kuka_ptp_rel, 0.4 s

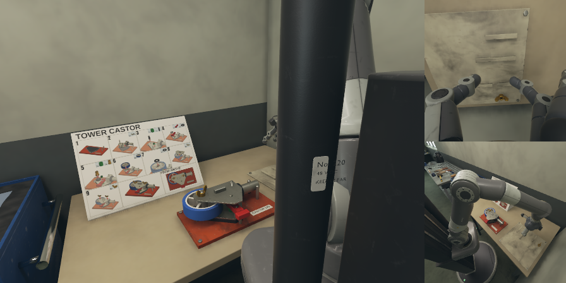R joints 15 20 2 101 -18 68 -49, 579 -115 99, 2 1 -100, 96 29 2, 58, tips 0 -42 175, 30 125 157, 0 40 178, -30 123 159. Torso joints 679. Base. Camera -244 256 435, 95 -7 -31, -9 -99 -6

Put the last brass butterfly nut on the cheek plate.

PTP_REL {A1 5.46, A2 9.88, A3 -0.79, A4 -13.81, A5 -1.06, A6 4.72, A7 -11.55}
GRIP(58.6)
